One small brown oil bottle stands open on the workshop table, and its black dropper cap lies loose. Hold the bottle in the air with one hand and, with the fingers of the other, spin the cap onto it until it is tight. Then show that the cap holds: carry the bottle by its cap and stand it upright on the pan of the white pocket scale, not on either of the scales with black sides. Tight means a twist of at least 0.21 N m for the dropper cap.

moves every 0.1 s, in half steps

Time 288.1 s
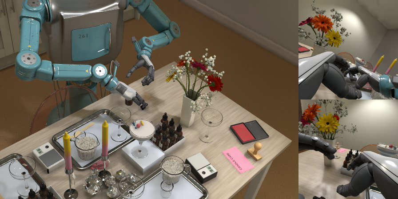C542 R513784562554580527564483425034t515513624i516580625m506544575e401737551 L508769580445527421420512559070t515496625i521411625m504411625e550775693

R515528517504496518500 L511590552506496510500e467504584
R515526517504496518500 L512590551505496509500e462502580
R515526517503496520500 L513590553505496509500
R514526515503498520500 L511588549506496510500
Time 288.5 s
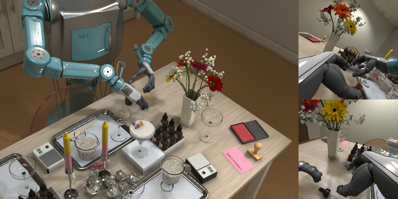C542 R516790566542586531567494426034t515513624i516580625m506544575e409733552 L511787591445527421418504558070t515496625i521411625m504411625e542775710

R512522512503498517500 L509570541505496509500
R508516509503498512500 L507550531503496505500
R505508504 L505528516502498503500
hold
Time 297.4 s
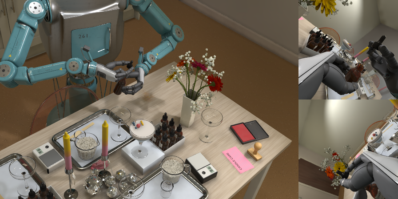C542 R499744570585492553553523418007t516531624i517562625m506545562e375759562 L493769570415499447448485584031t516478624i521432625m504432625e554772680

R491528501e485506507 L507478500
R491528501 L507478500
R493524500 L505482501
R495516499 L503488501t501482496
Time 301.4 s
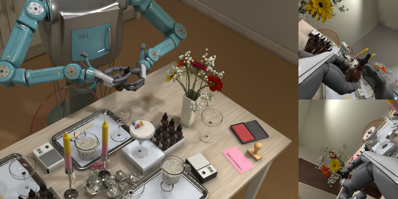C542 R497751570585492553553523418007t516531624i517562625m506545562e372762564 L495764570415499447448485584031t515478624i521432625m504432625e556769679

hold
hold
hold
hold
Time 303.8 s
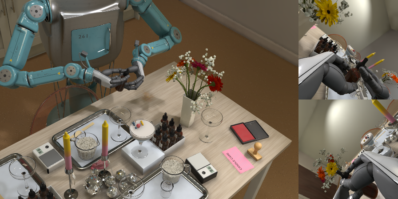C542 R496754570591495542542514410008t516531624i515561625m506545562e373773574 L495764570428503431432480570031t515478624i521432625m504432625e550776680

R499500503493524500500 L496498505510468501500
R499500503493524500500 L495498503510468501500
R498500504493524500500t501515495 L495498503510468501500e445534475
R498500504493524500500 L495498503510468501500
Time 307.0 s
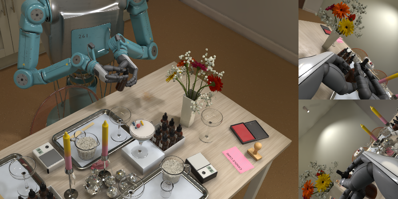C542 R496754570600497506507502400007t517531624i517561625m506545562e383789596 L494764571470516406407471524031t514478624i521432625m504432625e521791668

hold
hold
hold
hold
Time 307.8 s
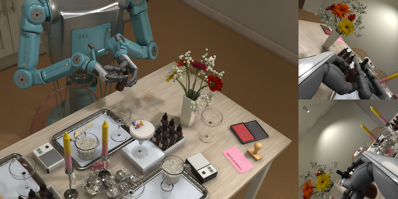C542 R496754570600497506507502400007t517531624i517561625m506545562e383789596 L494764571470516406407471524031t514478624i521432625m504432625e521791668

hold
hold
hold
hold
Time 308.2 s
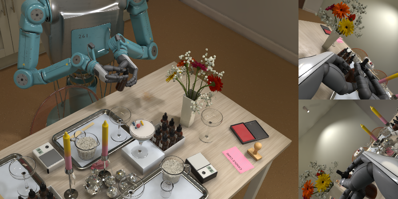C542 R496754570600497506507502400007t517531624i517561625m506545562e383789596 L494764571470516406407471524031t514478624i521432625m504432625e521791668

hold
hold
hold
hold
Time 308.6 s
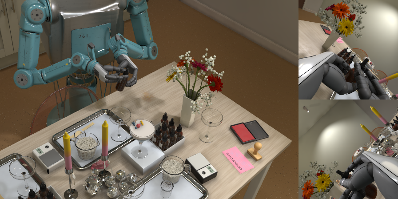C542 R496754570600497506507502400007t517531624i517561625m506545562e383789596 L494764571470516406407471524031t514478624i521432625m504432625e521791668

hold
hold
hold
hold
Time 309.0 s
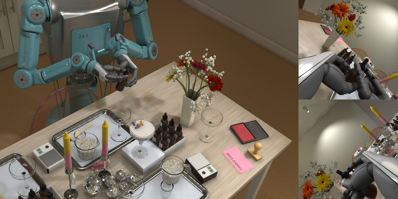C542 R496754570600497506507502400007t517531624i517561625m506545562e383789596 L494764571470516406407471524031t514478624i521432625m504432625e521791668

hold
hold
Rt500511497i501488496
Rt500503499i500497499
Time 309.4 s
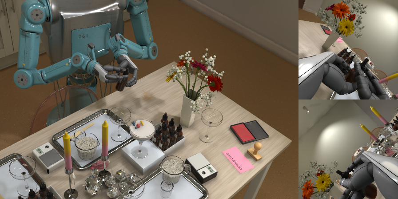C542 R496754570600497506507502400007t517531624i517561625m506545562e383789596 L494764571470516406407471524031t514478624i521432625m504432625e521791668

Rt500499500i500501500
Rt500499500i500501500
Rt500498500i500501500
Rt500498500i500502500
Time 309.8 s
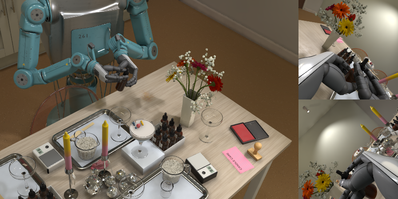C542 R496754570600497506507502400011t517529624i516563625m506545562e383789596 L494764571470516406407471524031t514478624i521432625m504432625e521791668

Rt499494500i500507500m500499502
Rt499492500i500509500m500499507
Rt499494500i499507500m500498507
Rm500499507
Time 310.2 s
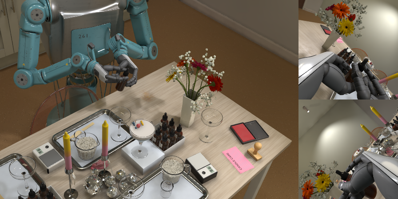C542 R496754570600497506507502400021t516521624i516572625m506543568e383790596 L494764571470516406407471524031t514478624i521432625m504432625e521791668

Rm500500505
Rm500501504
R500500500
R499502498500500507500 L499504498501502497500
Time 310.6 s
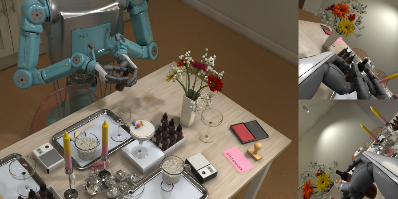C542 R496754570600497506507502400023t516520624i515573625m506544574e383790596 L494764571470516406407471524031t514478624i521432625m504432625e521791668

R495504496499500517500 L500510496502506492500
R490506492500500526500 L498514492503510486500
R489508490499498533500 L498518492502512485500e530490503
R489508490499498536500 L498520492502512485500e533488504
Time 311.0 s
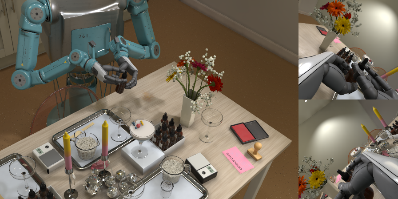C542 R494756568599514507506503400023t516520624i515573625m506544574e383786588 L494767570466520408407478529031t514478624i521432625m504432625e525790669

R489510490498498539500 L498520492504512484500
R489510490498498539500e513462445 L498518492503514482500
R489510490500496538500e517462447 L498518492503514482500
R491510489499496536500e521466454 L499518491504512484500
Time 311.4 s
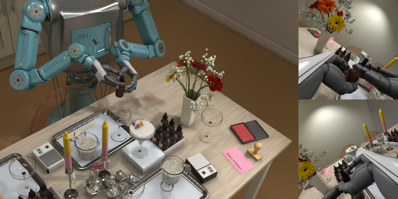C542 R492759566591540508507504400023t516520624i515573625m506544574e385778576 L493771568461527412408490538031t514478624i521432625m504432625e531787669

R491512489499498536500e525468461 L496518490504512484500
R491512489498498539500 L496518490504512484500
R492512491498498539500 L496516490501514483500
R491514489500498538500 L496518490503514482500
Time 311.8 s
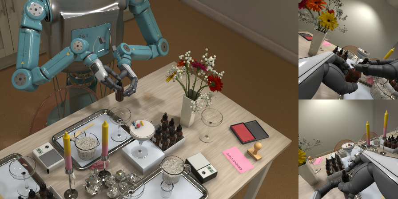C542 R489763564577564509508504400023t516520624i515573625m506544574e391772569 L492775566457534416411500546031t515478624i521432625m504432625e535785669

R491514489499498536500 L496518490504512484500
R492514491499498536500 L498516489504512484500
R492516491499498536500 L498516489504512484500
R492516491500498538500 L498516489503512482500
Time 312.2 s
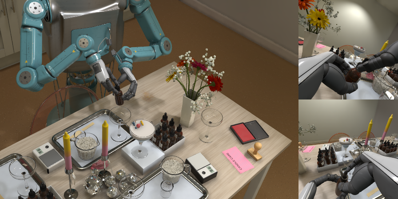C542 R487767562557581509508506400023t516520624i515573625m506544574e398766564 L491779564454542422416509554031t515478624i521432625m504432625e539782667

R492516491499498536500 L495516489501514483500
R495514491498498534500e532466483 L496514490502512485500
R496512493496492528500e516458476 L498512492504510488500
R497506495489474513500e482462474 L497506495503508493500
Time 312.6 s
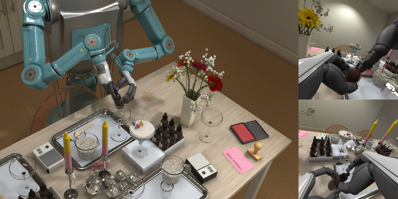C542 R485770560536593509510506401023t516520624i515573625m506544574e404759560 L490783562453548426423517561031t515478624i521432625m504432625e541780666

R498502497482450502500 L501500497502508499500
R500500500475426494500 L500498500503508501500
R500500500469412491500 L502498499503510501500e521482496
R500500500468406489500 L502498499503510501500
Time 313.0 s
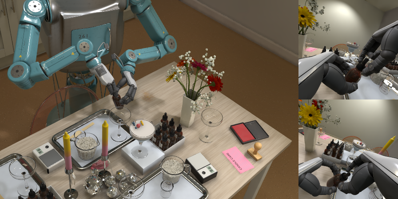C542 R484771560532594509554489417023t516520624i515573625m506544574e389755557 L490783562448550430427517566031t515478624i521432625m504432625e545778665

R500500500468404489500 L503500498504510502500
R500500500468406489500 L502500499504510502500
R500500500470410490500 L502500499503510501500
R502498499473416491500 L500498500503510501500
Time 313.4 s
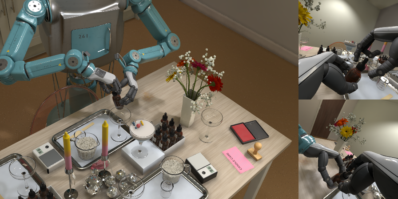C542 R484771560532594509592471473023t516520624i515573625m506544574e376749556 L490783562443551435432514572031t515478624i521432625m504432625e548774665

R501496497473420491500 L502500499504508500500
R501498497473420491500e519494493 L502500499504508500500
R502500499473418491500 L501500497503508501500
R501500502471414492500 L501500497503510501500
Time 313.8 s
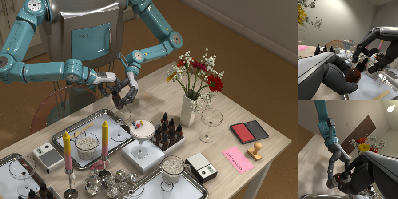C542 R484771559532594509588466533023t516520624i515573625m506544574e379746554 L490783562439552441436512576031t515478624i521432625m504432625e551772664

R501498502469410491500 L502498499503510501500
R502498503468406489500 L502498499504510502500
R501498502466404490500 L502500499504510502500
R501500502466402490500 L502500499503510501500
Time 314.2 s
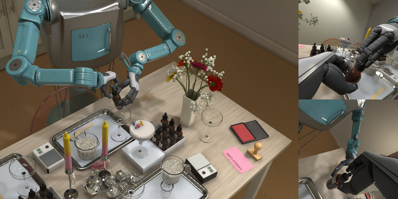C542 R485770560533594510544476586023t516520624i515573625m506544574e395745553 L490783562434553447442510581031t515478624i521432625m504432625e554768663

R501500502466402490500e589454497 L502500499503510501500
R501500502464404491500 L501498497505510501500
R500500500464404491500 L501498497505510501500
R498500501467408492500e566450509 L502498499503510501500
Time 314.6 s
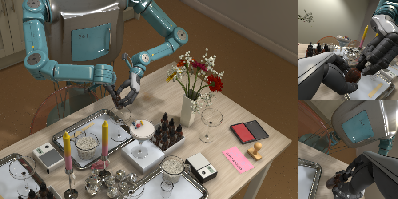C542 R485770560533594510475499597023t516520624i515573625m506544574e413737553 L490783561430554453448507585031t515478624i521432625m504432625e557764662

R500500500473426493500e543444504 L502500499503508501500
R499500498481446495500e525452503 L502500499503506501500
R499500498489472497500
R500500500
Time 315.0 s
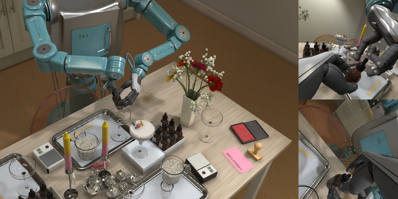C542 R485770560533594510439513578023t516520624i515573625m506544574e420727554 L491783561428555457452505588031t515478624i521432625m504432625e558761661

L500498500
R500500500500500500500
hold
hold
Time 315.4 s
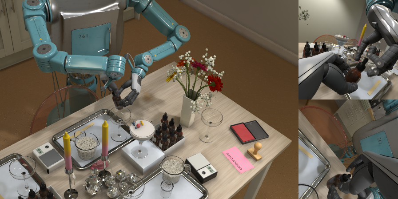C542 R485770560533594510439514578023t516520624i515573625m506544574e420727554 L491783561428555457452505588031t515478624i521432625m504432625e558761661

hold
hold
hold
hold
